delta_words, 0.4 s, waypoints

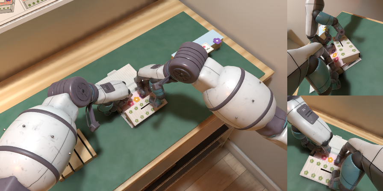R -1 734 456, -10 97 -22, -58 13 81, 13, tips 24 35 133, 26 82 135, 9 54 93. L -110 757 440, -5 99 14, -77 5 -63, 0, tips 26 -43 133, 28 -68 135, 9 -55 79. Base. Camera 1579, -2 84 54, 100 2 0

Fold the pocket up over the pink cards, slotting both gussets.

R right 0 tipaway 0 open 1t500499501i500499500m500500500 L down 6 tipaway 0 open 1t504486494i502510496m500500500 B500500500
